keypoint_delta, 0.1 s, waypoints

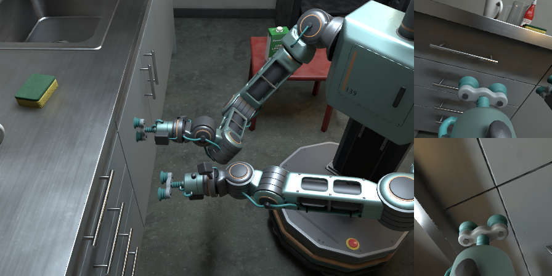R -205 748 717, -100 1 6, 1 99 -16, 40. L -116 731 513, -99 15 3, 3 0 100, 40. Camera 766, -1 74 67, 100 1 0

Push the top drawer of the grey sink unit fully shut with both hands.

done
